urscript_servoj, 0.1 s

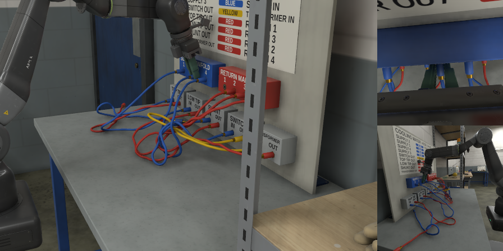R joints -15 37 57 -5 65 17, 713 96 215, 35 2 -94, 0 -100 -2, 13. Torso joints 366. Base. Camera 60 -1128 498, 44 84 -31, 89 -46 1
servoj([-0.2699, 0.6511, 1.0004, -0.0827, 1.1382, 0.2912])
rq_move(224)
set_torso([0.366])
set_base([0.000, 0.000, 0.0000])

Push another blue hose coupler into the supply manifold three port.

servoj([-0.2701, 0.6521, 0.9979, -0.0815, 1.1417, 0.2917])
rq_move(196)
